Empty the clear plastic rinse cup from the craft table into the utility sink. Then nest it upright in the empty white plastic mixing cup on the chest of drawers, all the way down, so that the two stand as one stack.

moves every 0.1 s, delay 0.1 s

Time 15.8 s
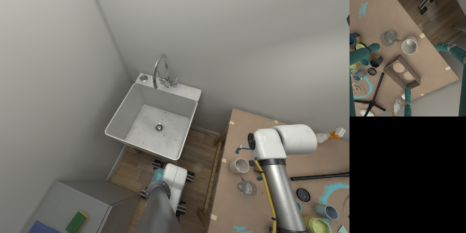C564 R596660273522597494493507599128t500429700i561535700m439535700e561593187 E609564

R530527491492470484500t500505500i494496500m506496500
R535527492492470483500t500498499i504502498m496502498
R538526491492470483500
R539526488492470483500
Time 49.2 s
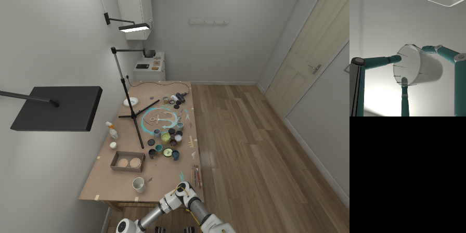C545 R432721198489488401597477492063t500477697i544515700m458515700e519715309 E500545

hold
hold
hold
hold
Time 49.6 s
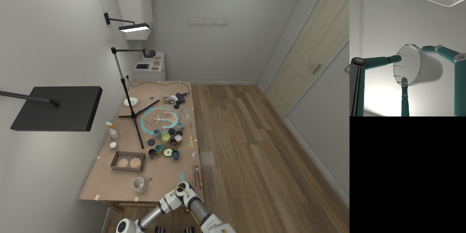C545 R432721198489488401597477492063t500477697i544515700m458515700e519715309 E500545

hold
hold
hold
hold
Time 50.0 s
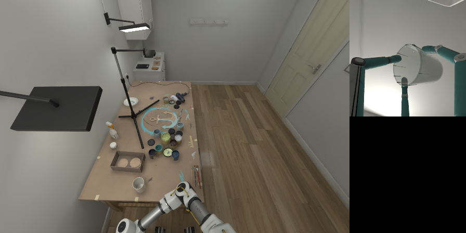C545 R432721198489488401597477492063t500477697i544515700m458515700e519715309 E500545

hold
hold
hold
hold
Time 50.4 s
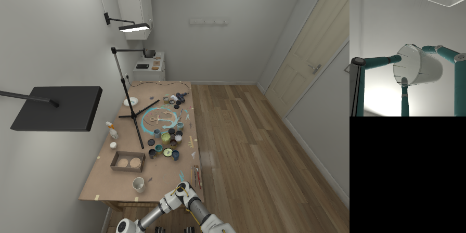C545 R432721198489488401597477492063t500477697i544515700m458515700e519715309 E500545

hold
hold
hold
hold
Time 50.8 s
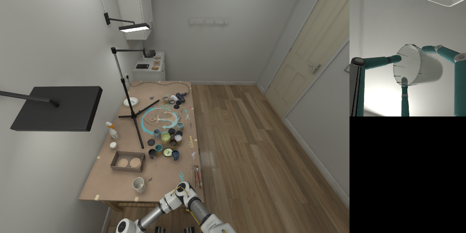C545 R432721198489488401597477492063t500477697i544515700m458515700e519715309 E500545

hold
hold
hold
hold
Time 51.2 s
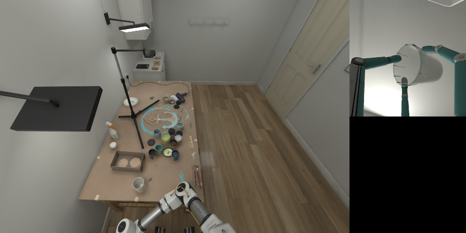C545 R432721198489488401597477492063t500477697i544515700m458515700e519715309 E500545

R501498497503500504500t500503499i470493495m529493495
R503496496506500510500t500512496i458486490m541486490
R506493494512500518500t500517494i451482487m548482487
R509490495517500524500i451484487m548484486
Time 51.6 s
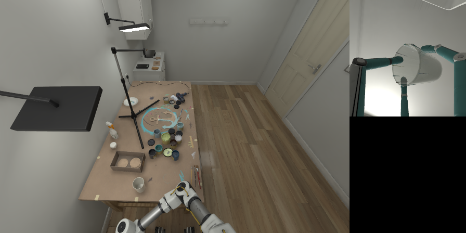C545 R433720196490495401599491490050t500492692i544508699m458507699e519713311 E500545

R516489508521502525500
R523489524523505523500t500501500
R530490547522509515500t500499500
R535492564519513507500
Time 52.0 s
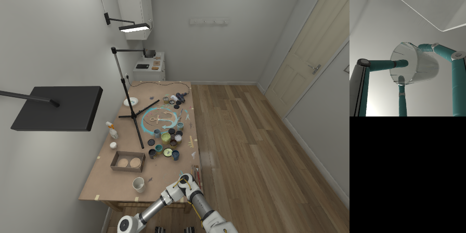C545 R439718203484514402598516486048t500494691i544506699m459506699e527702322 E500545

R537494575515515500500e579446539
R538495578513516497500
R539495578513516496500
R540495577513516496500
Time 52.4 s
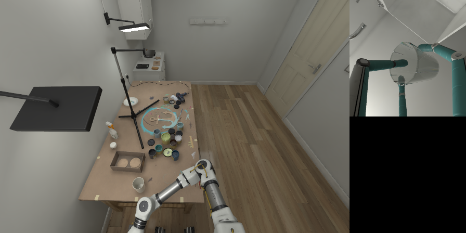C545 R450718229467530411594519472048t500494691i544506699m459506699e553684333 E500545

R542495576513516496500
R545496574513516495500
R547496572513516495500
R548496571514516495500e582453475
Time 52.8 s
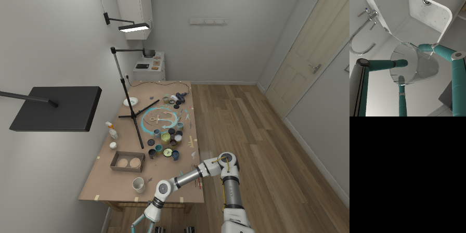C545 R464718259451546426587521455048t500494691i544506699m459506699e581667332 E500545

R550496569514517495500e579454467
R552497568514517495500
R555497565514517495500
R558497563514517495500
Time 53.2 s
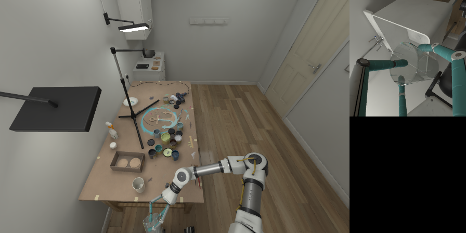C545 R478718281442558443579524444048t500494691i544506699m459506699e607654321 E500545

R561496559513516495500
R564496556513516495500e560483438
R565497554513517495500e555487435
R566497553514517495500
